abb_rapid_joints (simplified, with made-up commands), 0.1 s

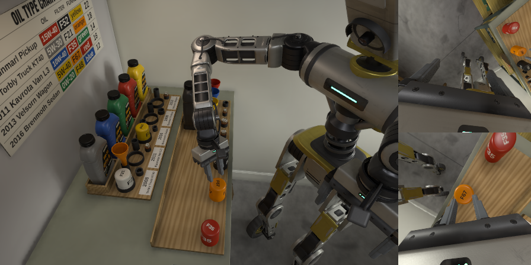R joints 78 52 -99 112 -93 63 -38, 380 -145 120, -4 29 -96, 99 12 -1, 36. L joints 107 59 -82 124 -69 103 -112, 333 216 354, 0 0 -100, 0 -100 0, 110. Torso joints 482. Base. Camera 690 278 812, -36 -62 -69, -86 50 0
T_ROB_R: MoveAbsJ [78.2,51.9,-98.8,112.3,-92.6,62.7,-38.1], v10, fine, tool0;
T_ROB_R: g_MoveTo 35.5;
T_ROB_L: MoveAbsJ [107.3,59.1,-82.1,124.0,-69.5,103.5,-112.0], v10, fine, tool0;
T_ROB_L: g_MoveTo 110.0;
Set_torso [482.0];
Set_base [0.0,0.0,0.0];

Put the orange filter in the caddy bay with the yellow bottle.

T_ROB_R: MoveAbsJ [76.2,51.4,-98.4,112.6,-92.8,59.6,-39.0], v200, fine, tool0;
